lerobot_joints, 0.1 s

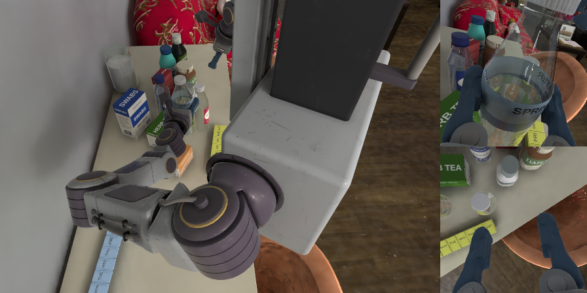R joints 151 64 38 137 73 8 136, 347 -321 1036, 44 -14 -89, 25 -93 27, 50. L joints 68 7 61 88 -33 16 70, 376 -173 956, 41 -91 -8, -91 -41 0, 63. Torso joints 598. Base. Camera -40 362 1536, 31 -57 -76, -88 -48 0
{"right_j1.pos": 151.3, "right_j2.pos": 64.2, "right_j3.pos": 37.6, "right_j4.pos": 137.3, "right_j5.pos": 73.0, "right_j6.pos": 7.9, "right_j7.pos": 136.0, "right_grip.pos": 70, "left_j1.pos": 68.2, "left_j2.pos": 6.9, "left_j3.pos": 61.1, "left_j4.pos": 88.3, "left_j5.pos": -33.2, "left_j6.pos": 15.9, "left_j7.pos": 69.9, "left_grip.pos": 87, "t1.pos": 598.1, "forward.pos": 0.0, "left.pos": 0.0, "turn_left.pos": 0.0}

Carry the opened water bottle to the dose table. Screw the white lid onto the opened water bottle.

{"right_j1.pos": 151.9, "right_j2.pos": 65.0, "right_j3.pos": 37.1, "right_j4.pos": 137.8, "right_j5.pos": 73.6, "right_j6.pos": 8.9, "right_j7.pos": 135.8, "right_grip.pos": 70, "left_j1.pos": 69.4, "left_j2.pos": 19.1, "left_j3.pos": 55.8, "left_j4.pos": 102.1, "left_j5.pos": -40.0, "left_j6.pos": 14.3, "left_j7.pos": 63.2, "left_grip.pos": 74, "t1.pos": 598.2, "forward.pos": -0.1, "left.pos": 0.0, "turn_left.pos": 0.0}
